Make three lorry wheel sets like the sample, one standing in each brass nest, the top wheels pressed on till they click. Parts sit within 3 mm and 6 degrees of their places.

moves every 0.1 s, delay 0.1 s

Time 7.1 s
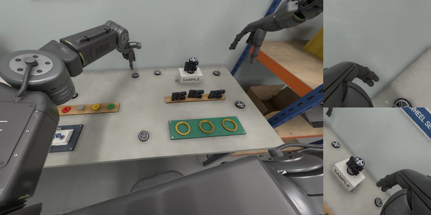C553 R571545345500600500476500597081t513489603i520589604m505590605r492533556l482532551e620524265 L460583394500600500506500400075t513505604i520417605m505417605r491466556l482467550e436538299

hold
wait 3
L499498497
hold
hold
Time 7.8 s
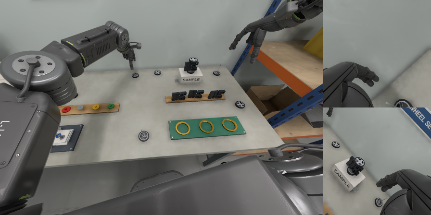C553 R571545345500600500476500597081t513489603i520589604m505590605r492533556l482532551e620524265 L460583394500600500506500400075t513505604i520417605m505417605r491466556l482467550e436538299

hold
hold
L500510498t500494500i500505500m500505500
L500521499
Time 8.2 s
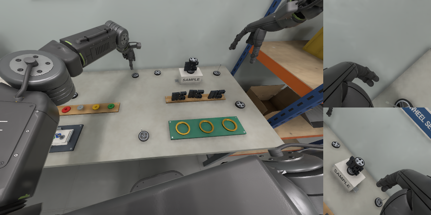C553 R571545345500600500476500597081t513489603i520589604m505590605r492533556l482532551e620524265 L460584394500600500506500400073t513503604i520418605m505418605r491466556l482467550e436538299

L500533499t500495500i500505500m500505500e502516502
L500538499t500495500i500505500m500505500e503519503
L500538499t500495500i500505500m500505500e503519501
L500533498t500495500i500505500m500505500e503516501
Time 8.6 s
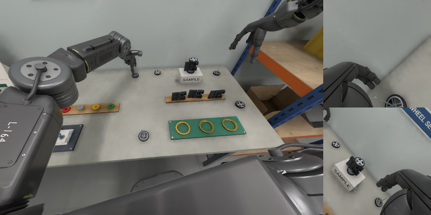C553 R571545345500600500476500597081t513489603i520589604m505590605r492533556l482532551e620524265 L460594394500600500506500400058t513496604i520425605m505425605r491466556l482467550e436543299

L499524498t500495500i500505500m500505500
L499516498t500495500i500505500m500505500
L499509498t500495500i500505500m500505500
Lt500496500i500505500m500505500
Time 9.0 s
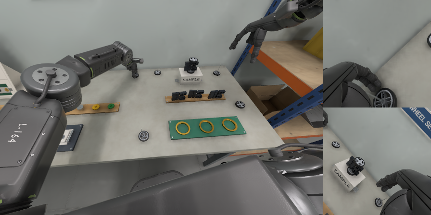C553 R571545345500600500476500597081t513489603i520589604m505590605r492533556l482532551e620524265 L460601394500600500506500400046t513490604i520431605m505431605r491466556l482467550e436546300

Lt500496500i500505500m500505500
Lt500496500i500505500m500505500
Lt500496500i500505500m500505500
Lt500499500i500501500m500501500
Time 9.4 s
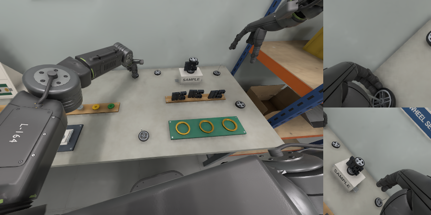C553 R571545345500600500476500597081t513489603i520589604m505590605r492533556l482532551e620524265 L460602394500600500506500400039t513488605i520436606m505436606r491466556l482467550e436546300

Lt501486498i499506499m500505498r500500498l500500499
Lt502472493i499512497m500511496l500500498
Lt503464488i498517496m500516494r500500497
Ll501500498
Lt503465488i498519495m500518494r500500498l501499498
